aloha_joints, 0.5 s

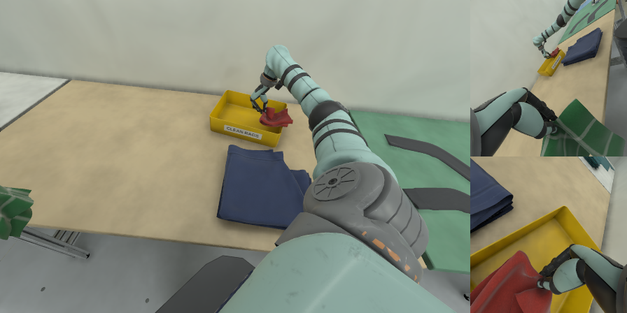R joints 41 68 -10 54 109 -112 -16, 469 -588 97, -34 -24 -91, 74 53 -41, 0, tips 13 30 105, 18 41 105, 4 42 105. L joints 64 51 -25 86 132 -106 -5, 531 179 243, 2 -9 -100, -17 98 -9, 0, tips 7 -30 104, 18 -37 104, 1 -42 105. Torso joints 267. Base. Head -43 46. Camera 104 -56 540, 44 -47 -76, -68 -73 7
[1.119, 0.894, -0.440, 1.494, 2.307, -1.843, -0.089, 0.00, 0.007, -0.030, 0.104, 0.018, -0.037, 0.104, 0.001, -0.042, 0.105, 0.717, 1.182, -0.183, 0.941, 1.906, -1.949, -0.278, 0.00, 0.013, 0.030, 0.105, 0.018, 0.041, 0.105, 0.004, 0.042, 0.105, 0.267, 0.000, 0.000, 0.000, -0.749, 0.798]

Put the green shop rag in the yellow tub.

[1.119, 0.894, -0.440, 1.495, 2.307, -1.842, -0.089, 0.00, 0.017, -0.065, 0.086, 0.015, -0.020, 0.093, 0.005, -0.031, 0.099, 0.813, 1.106, -0.256, 0.857, 1.808, -1.931, -0.251, 0.00, 0.018, 0.066, 0.086, 0.015, 0.019, 0.092, 0.004, 0.031, 0.099, 0.267, 0.000, 0.000, 0.000, -0.747, 0.798]
